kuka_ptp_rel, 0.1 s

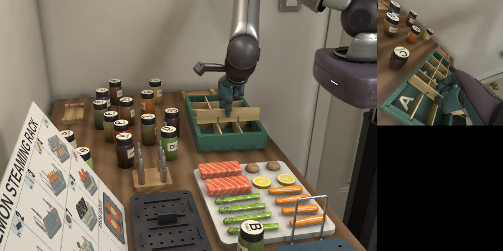R joints 38 69 63 121 89 -96 -16, 395 -46 954, -7 -6 -100, 3 -100 6, 0, tips 15 37 124, 24 52 125, 7 51 126, -10 43 56, -22 41 51. Torso joints 806. Base. Camera 632 997 1408, -11 -90 -43, -99 12 1

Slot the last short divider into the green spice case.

PTP_REL {A1 -0.28, A2 0.34, A3 -0.39, A4 -0.35, A5 -0.29, A6 0.16, A7 0.04}
GRIP(0.2)
